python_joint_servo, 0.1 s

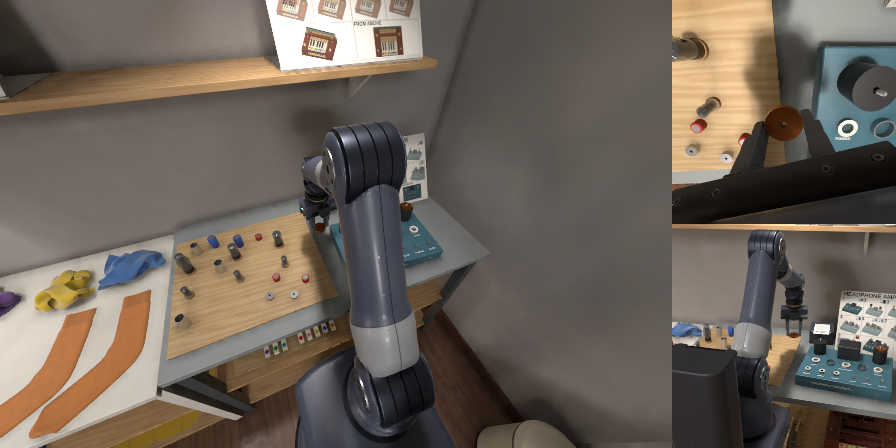R joints 4 37 80 0 63 -17, 543 -29 998, 0 1 -100, 23 -97 -1, 40. Torso joints 540. Base. Camera 16 123 1567, 65 -26 -72, -37 -93 0
arm.servo_j([0.063, 0.652, 1.394, 0.008, 1.093, -0.295])
arm.gripper.move(0.040)
torso.move(0.540)
base.move(0.000, 0.000, 0.000)

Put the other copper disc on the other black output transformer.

arm.servo_j([0.158, 0.680, 1.319, -0.001, 1.142, -0.358])
arm.gripper.move(0.032)
